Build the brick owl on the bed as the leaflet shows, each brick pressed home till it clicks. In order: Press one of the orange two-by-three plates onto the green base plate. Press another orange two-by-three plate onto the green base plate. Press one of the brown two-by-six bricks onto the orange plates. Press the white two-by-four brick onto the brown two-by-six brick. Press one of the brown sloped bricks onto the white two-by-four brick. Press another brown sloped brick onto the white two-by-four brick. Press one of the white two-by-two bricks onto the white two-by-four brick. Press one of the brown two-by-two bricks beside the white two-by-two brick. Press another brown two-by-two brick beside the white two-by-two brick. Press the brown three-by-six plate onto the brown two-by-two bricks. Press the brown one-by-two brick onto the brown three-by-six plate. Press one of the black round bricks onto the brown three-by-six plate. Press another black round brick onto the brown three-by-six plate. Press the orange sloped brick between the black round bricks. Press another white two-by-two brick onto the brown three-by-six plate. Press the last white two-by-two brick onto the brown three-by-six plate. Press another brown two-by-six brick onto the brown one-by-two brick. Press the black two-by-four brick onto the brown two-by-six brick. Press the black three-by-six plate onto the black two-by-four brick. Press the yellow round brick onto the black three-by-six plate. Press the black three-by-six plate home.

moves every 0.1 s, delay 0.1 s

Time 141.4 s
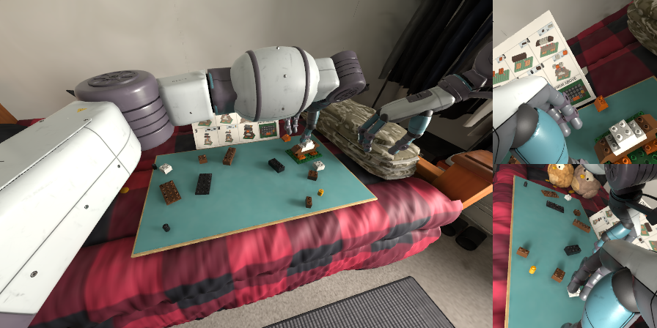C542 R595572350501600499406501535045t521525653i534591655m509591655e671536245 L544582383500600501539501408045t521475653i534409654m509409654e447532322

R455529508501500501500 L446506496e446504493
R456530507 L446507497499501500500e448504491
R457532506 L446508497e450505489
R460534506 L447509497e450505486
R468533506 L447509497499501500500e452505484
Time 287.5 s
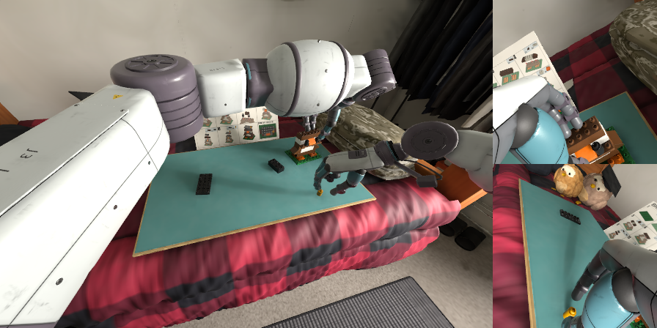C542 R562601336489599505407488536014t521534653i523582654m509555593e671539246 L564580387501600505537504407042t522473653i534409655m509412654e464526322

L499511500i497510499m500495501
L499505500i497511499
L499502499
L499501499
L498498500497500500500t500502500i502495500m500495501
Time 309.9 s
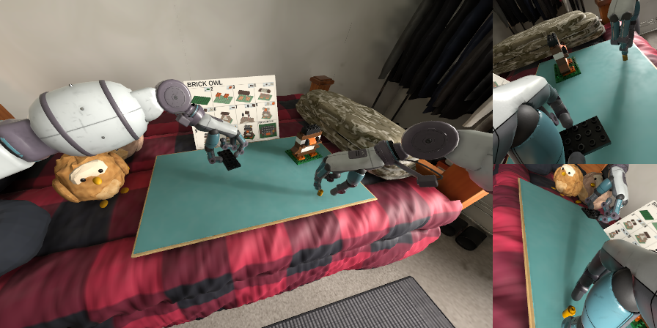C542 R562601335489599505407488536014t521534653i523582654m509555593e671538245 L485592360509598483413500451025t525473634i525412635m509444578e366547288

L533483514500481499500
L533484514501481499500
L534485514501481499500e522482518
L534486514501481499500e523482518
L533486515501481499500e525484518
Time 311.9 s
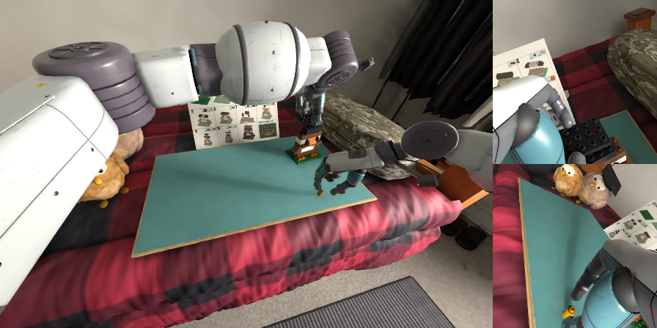C542 R562601335489599505407488536014t521534653i523582654m509555593e670538245 L556572391522597509532502405025t525473634i525412635m509444578e441522321

L507511504501496500500e514504501
L501508502e506503501
L500502500500499500500
hold
hold
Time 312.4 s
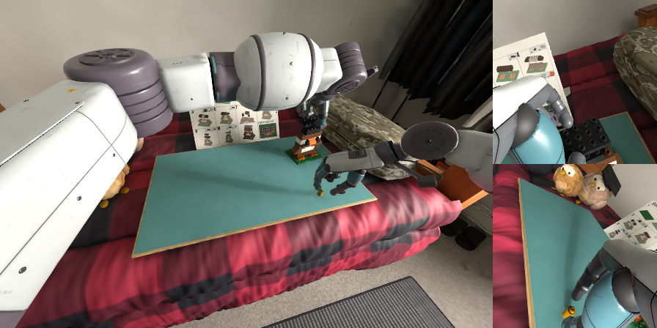C542 R562601335489599505407488536014t521534653i523582654m509555593e671539245 L560576392522597511539502408025t525473634i525412635m509444578e449524322

L500502501501501500500
L500504502502502499500
L500507501
L500509501
L500509500
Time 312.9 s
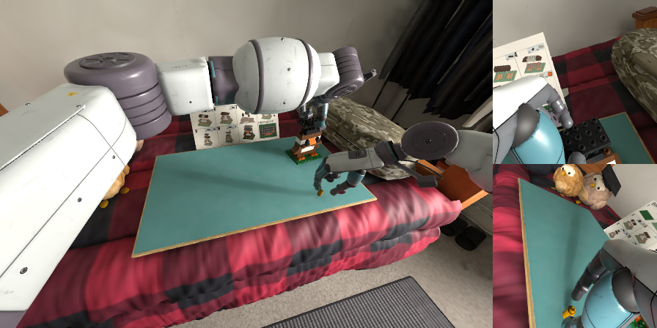C542 R562601335489599505407488536014t521534653i523582654m509555593e671539245 L560578393523597512537503407025t525473634i525412635m509444578e448525322

L500507500
L500503500
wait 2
Lt499498499i500503499
L500500500t500500501i500501500
Lt500501500i500499500
hold
L500499500t500502500i500498500
L500497500t500502500i500498500
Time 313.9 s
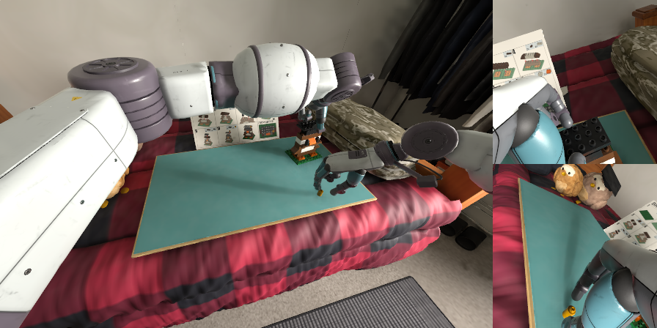C542 R562602335489599505407488536014t521534653i523582654m509555593e671539245 L560580393523597512537503407026t525474634i525411635m509444578e448527322

L500492500t500504502i499496502m500501502
L501489500500500501500t499497500i500502500m500502515
L502491500500500508500t500493499i501507499e517486499
L503497499499499515500t500489499i502510499e529481497
L505499498498499518500t500490499i501509499m500499503
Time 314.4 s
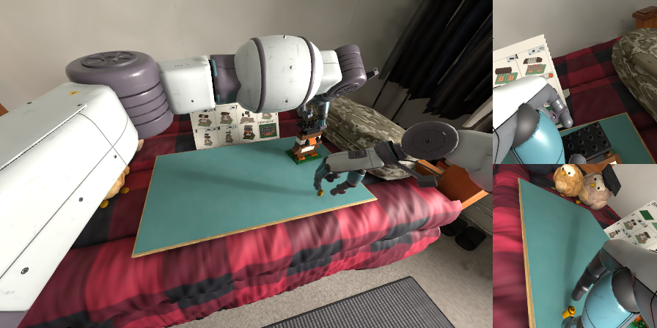C542 R562601335489599505407488536014t521534653i523582654m509555593e671539245 L560576393518598512537505407024t524473634i525411636m509447590e451524322

L505500498498499517500t500492500e535492496
L503500498499499511500t500494500i500505500e524500498
L500501499t500495500i501505501
L498503501t500501500i500501500e501506501
L499504501t500500498i501506498m500500498e499509501
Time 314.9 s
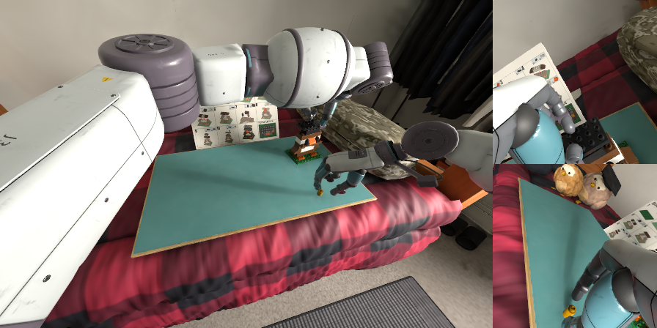C542 R562601335489599505407488536014t521534653i523582654m509555593e670539245 L560576392496599510537511408006t524461634i526422635m509446593e463520320

L500507500t500503500i500502500m499500500e499509501
L501507500t500499500m500500501e501507501
L501507500t500497500i500502500m500500501
L500509500t501491498i501508496m500500496
L500511501t502491498i502509496
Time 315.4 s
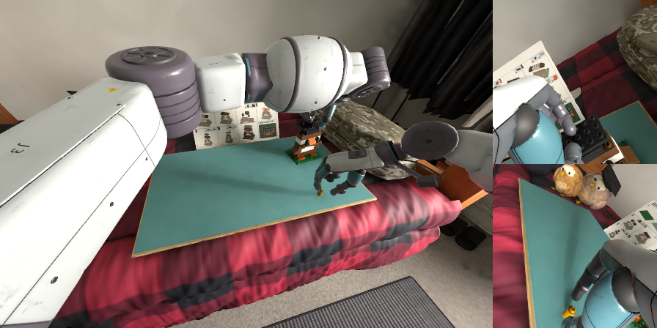C542 R562601336489599505407488536014t521534653i523582654m509555593e671539245 L560578392496599510537511408004t524460632i527426635m508446593e464524321

L500513501t501494499
L501514499t500499501i501505499m500500496
L501513499t500504503i500501501m501500496
Lt499506504i499500502
L502513499m500500496
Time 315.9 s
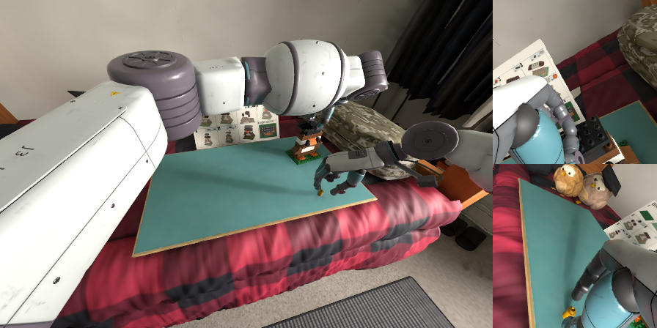C542 R562601336489599505407488536014t521534653i523582654m509555593e671539245 L560579393497599511537511408000t525451628i528430632m508446586e463525322

Li499499502
Lt499507504i499498503m500499499
Lt499508504m500500502
L501514498i499497503m500500504
L501516498m500500504
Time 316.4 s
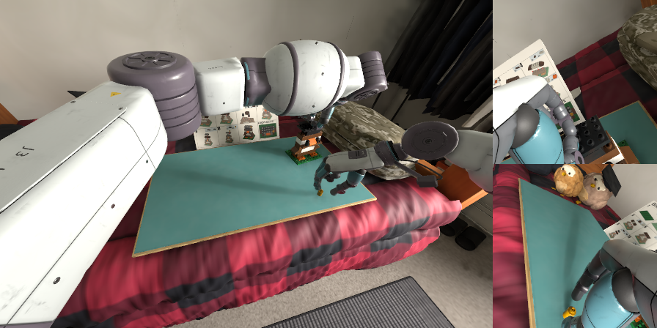C542 R562601336489599505407488536014t521534653i523582654m509555593e671539245 L560579393497599511537511408000t525451628i528430632m509445584e463525322

Lt499508505m500500504
L501516498
Lm500500502
Lm500500502
hold
L501517498
L501519497m500500501
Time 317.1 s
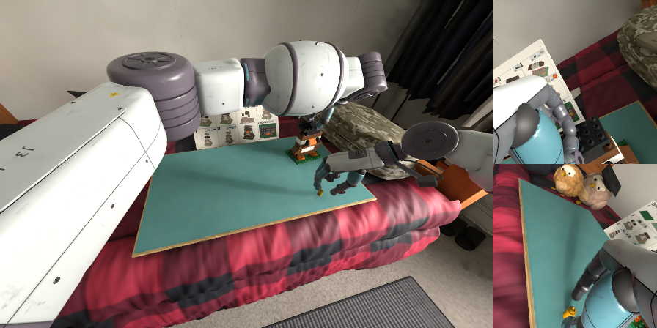C542 R562601336489599505407488536014t521534653i523582654m509555593e671539245 L560580392497599511537512408000t525451628i528430631m509446590e463525322

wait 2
Li499495504
hold
L500519499
L500519500
L499519501
L499519502
hold
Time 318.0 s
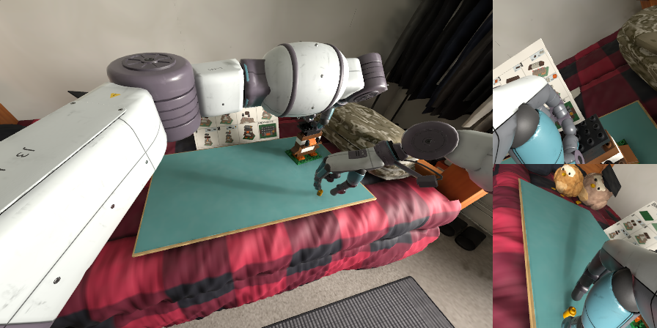C542 R562601336489599505407488536014t521534653i523582654m509555593e671539245 L560580392497599512537512408000t525450628i528429631m509446591e463526322

hold
L500518501
hold
hold
R498503505499501500500 L500513499
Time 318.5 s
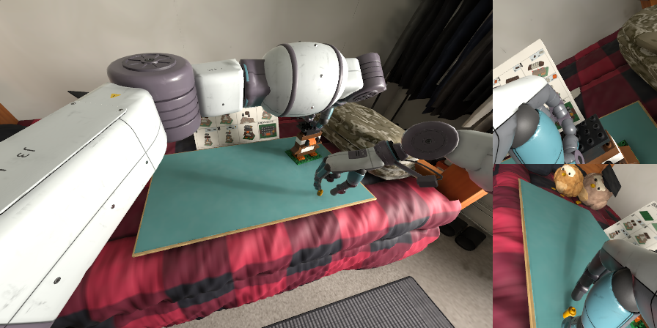C542 R562601336489599505407488536014t521534653i523582654m509555593e671539245 L560580393497599511537512408000t525450628i528429631m509446591e463526322

R495505507499503500500 L500507499
R494509507 L501502498e501494499
R496512504500502500500 L501496497e501493499
R499511502 L501491497500500501500
R500507501t500502500 L500487499
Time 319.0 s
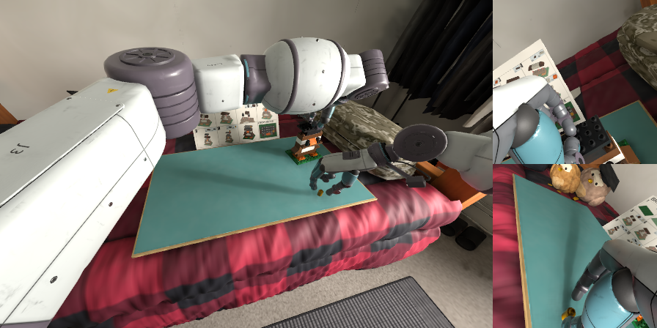C542 R560605337489599504409488539014t521534653i523582654m509555593e670537248 L560579392496599510537511408000t525454631i527427634m509446591e463524321

R500503500t500505500i500497500 L497486499t499506504i498495504m500500501
Rt500505500 L492489498t499515508i497485508m500500502
Rt500505500i500496500 L482490495499500500500t498518508i496480508
R500501500t500504500i500496500 L472489491498500499500t498517507i497482506e468492501
Rt500504500 L461489488497500499500t499511503e456491500
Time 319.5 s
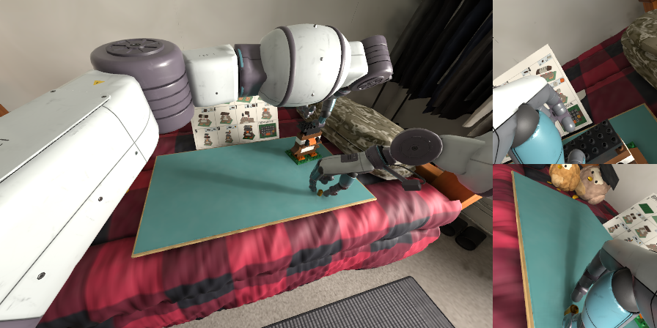C542 R560606338489599505409488539008t522539653i523579655m509555593e669537249 L556572390496599510537511408022t523471640i524412642m509446592e459521321

Rt500504500i501496500 L454491486497500499500e451494499
Rt500504500i501496500 L451494486496500499500i500499500e448498497
Rt500501500i500499500 L451496486496500499500e449499495
Rt500504498i500497499m500500498 L452497485496500499500e450501493
Rt501509497i501493498m500499496 L453498485496500499500e452501491
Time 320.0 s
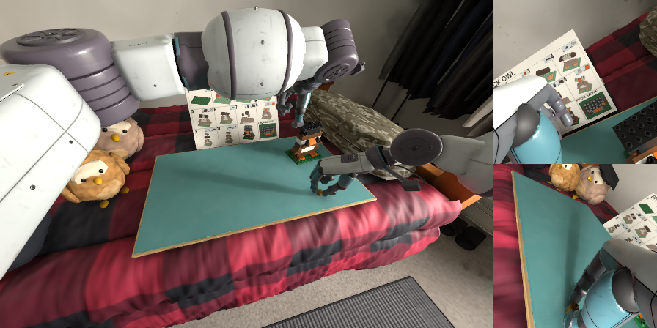C542 R560607338489599505409488539003t522542654i524576655m509555593e670537248 L533568383498600506537506407038t522482643i522402645m509446593e433518320

Rt501511496i502491497 L459500488496500499500e460502491
Ri501491497m500500496 L467502490e469502492
Ri501491497m500500496 L478504493497500500500
Rm500500496 L487503496
Rm500500496 L495502499
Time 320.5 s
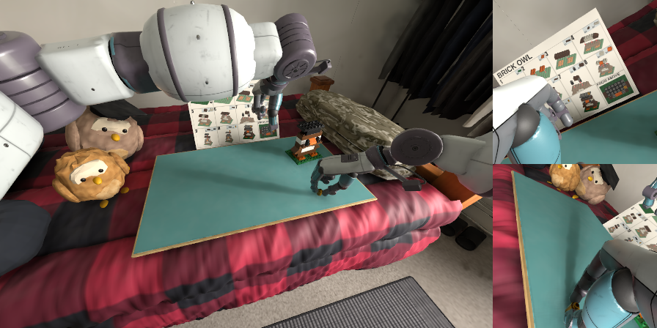C542 R560606337489599505409488539000t522544653i524575654m509554588e670537248 L513568377500600501537501407038t522482643i522402645m509446593e413519316

hold
Rm500500496 L500500500
hold
Rt501509498m500500496
hold
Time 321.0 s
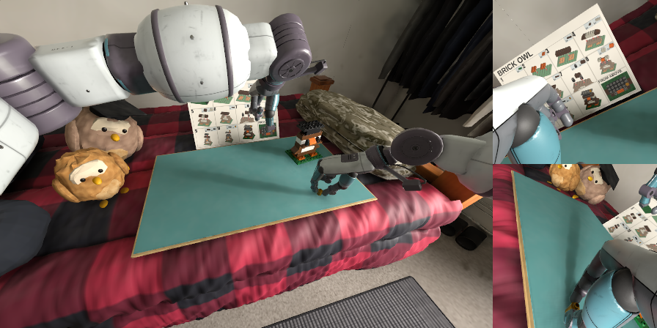C542 R560606337489599505409488539000t522544653i524575654m509554582e670537248 L512568376500600500537500407038t522482643i522402645m509446593e411519315

R500499500
R500495500t501510497m500502498
R500488502
R501478506
R502470512500500501500
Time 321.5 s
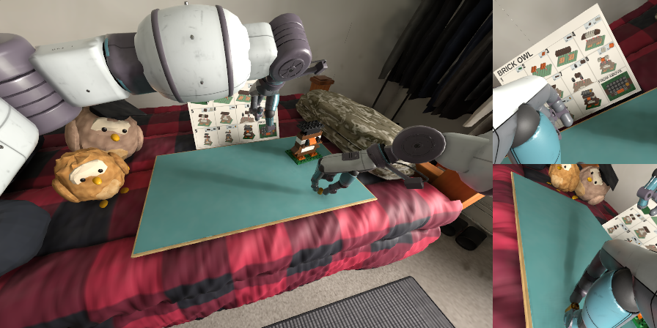C542 R560604338489599505409488539001t522544653i524575654m509556578e670537248 L512568376500600500537500407038t522482643i522402645m509446593e411519315

R504465521
R505462529500500501500
R506462535
R507465538501499501500
R508468541
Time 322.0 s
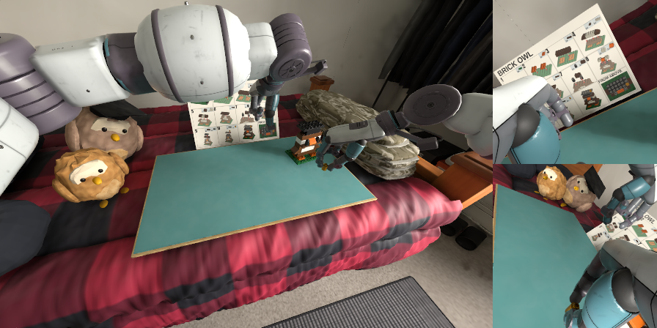C542 R562585350487599505409486539001t522544653i524575654m509556578e668531255 L512568376500600500537500407038t522482643i522402645m509446593e411519315

R508471543501500501500
R508474545501500501500
R509477546501500501500e485485530
R510480547501500501500
R509484546501500501500
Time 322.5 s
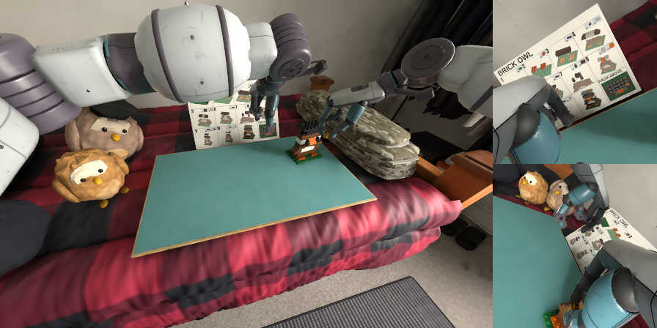C542 R567569373485599506409484538001t522544653i524575654m509556578e661521269 L512568376500600500537500407038t522482643i522402645m509446593e412519315

R508491542501500501500
R507499534
R505506521501500500500
R502509510
R501507503
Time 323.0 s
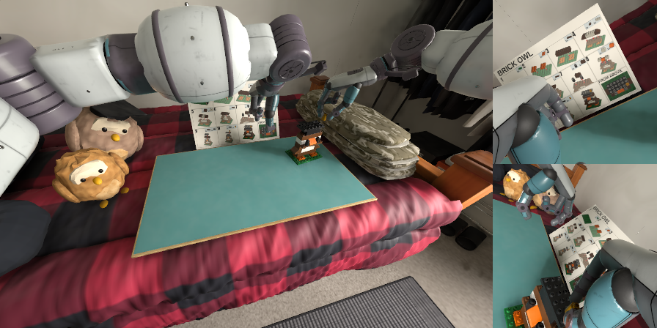C542 R570566393483598506409482537001t522544653i524575654m509556578e654516282 L512568376500600500537500407038t522482643i522402645m509446593e412519315

hold
hold
hold
R499502498500500499500
R499505497499500498500
